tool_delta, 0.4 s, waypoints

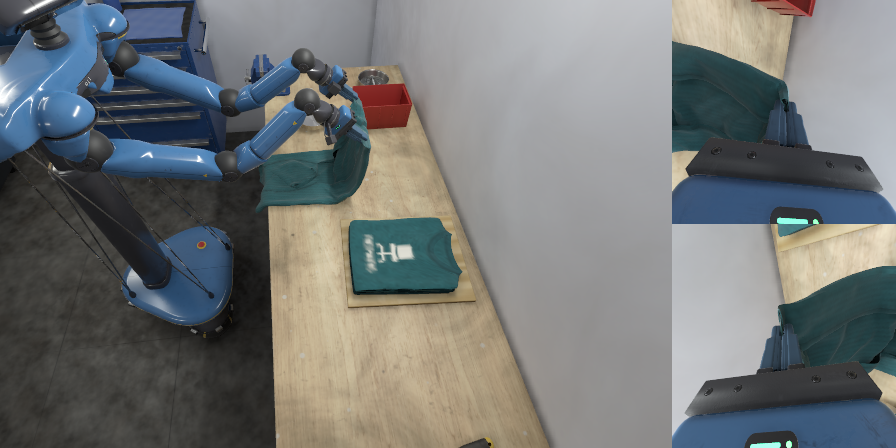R 106 818 931, 76 64 8, -64 77 -8, 4. L 84 821 1147, 76 64 9, 64 -76 7, 5. Base. Camera 1991, 2 81 58, 100 -3 0

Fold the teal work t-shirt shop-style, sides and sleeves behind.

R500500500499500500496 L500500501500500500495 B529499499
